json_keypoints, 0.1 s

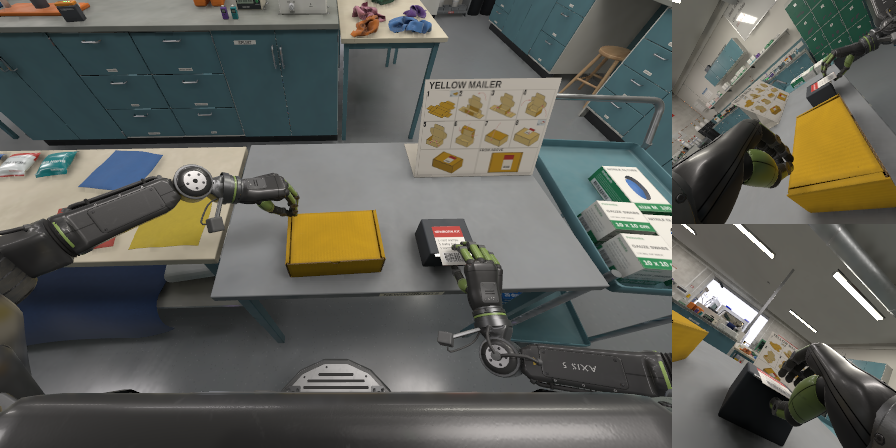R 389 -295 881, 84 3 -54, 54 -1 84, 32, tips 15 24 124, 21 71 125, 4 70 125, -13 69 122, -28 71 110. L 488 112 937, 13 -35 -93, -32 87 -37, 0, tips 15 -43 124, 21 -53 125, 4 -50 125, -12 -51 122, -28 -53 109. Base. Head 0 54. Camera 95 -1 1429, 59 0 -81, 0 -100 0
{"right": {"points": [288.7, -297.6, 946.2, 375.5, -294.3, 859.5, 403.5, -294.8, 902.8], "thumb": [15.2, 23.8, 124.0], "index": [20.6, 70.6, 125.0], "middle": [4.0, 70.2, 125.3], "ring": [-12.7, 69.3, 121.9], "little": [-27.7, 71.4, 109.6]}, "left": {"points": [472.2, 154.0, 1048.7, 484.3, 120.5, 933.7, 490.8, 103.1, 941.2], "thumb": [15.2, -42.6, 123.7], "index": [21.2, -52.6, 125.0], "middle": [4.0, -49.6, 124.7], "ring": [-12.4, -51.0, 122.0], "little": [-27.5, -52.7, 109.3]}, "base": [0.0, 0.0, 0.000], "head": [-0.001, 0.944]}

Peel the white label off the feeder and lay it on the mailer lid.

{"right": {"points": [295.6, -297.8, 947.1, 383.2, -294.4, 861.6, 409.6, -295.0, 902.5], "thumb": [15.2, 26.6, 123.5], "index": [20.5, 69.7, 125.0], "middle": [4.0, 68.8, 124.8], "ring": [-12.8, 68.4, 121.9], "little": [-27.7, 70.0, 109.6]}, "left": {"points": [472.3, 154.0, 1048.6, 484.4, 120.5, 933.6, 490.8, 103.1, 941.1], "thumb": [16.7, -57.1, 118.2], "index": [20.0, -43.4, 121.7], "middle": [4.1, -45.8, 122.9], "ring": [-12.4, -51.5, 121.9], "little": [-27.6, -53.4, 109.3]}, "base": [0.1, -0.1, 0.000]}
